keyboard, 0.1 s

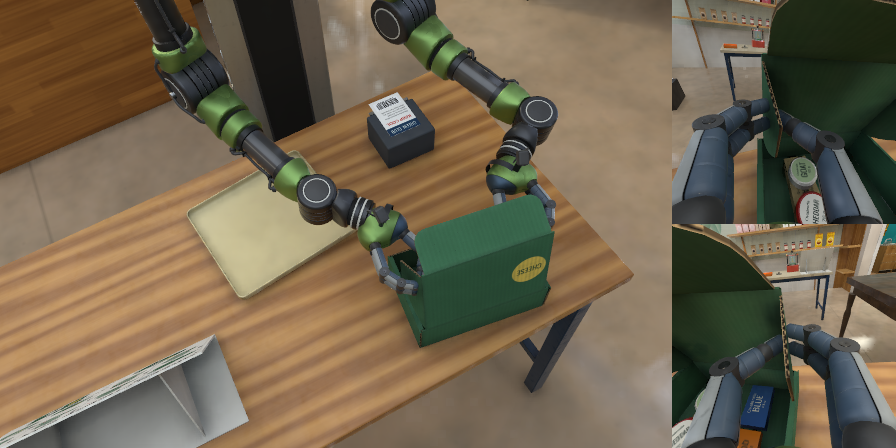R 42 951 473, 48 16 -86, -87 0 -49, 0, tips 0 -5 140, 12 9 144, -12 10 146. L 242 954 559, 11 15 -98, -99 0 -11, 0, tips 0 -5 141, 12 -22 145, -12 -21 146. Base. Camera 1141, -9 84 53, 99 10 0

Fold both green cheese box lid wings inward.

R> a3 f8 w9 k1 e1 L> a2 f9 w9 k1 q1
